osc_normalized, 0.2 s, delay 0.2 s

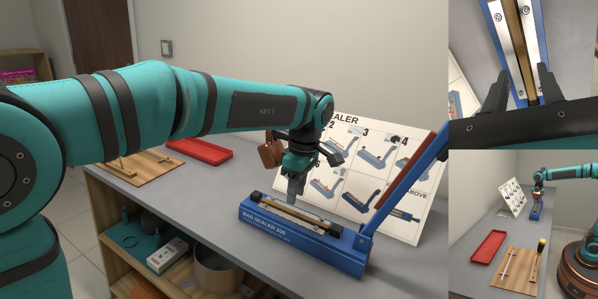R 570 -247 125, 0 0 -100, -96 28 0, 38. Base. Camera -42 -281 518, 85 32 -42, 36 -93 2

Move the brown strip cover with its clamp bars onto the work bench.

[0.001, -0.002, -0.094, 0.000, 0.000, 0.000, 0.30, 0.000, 0.000, 0.000]
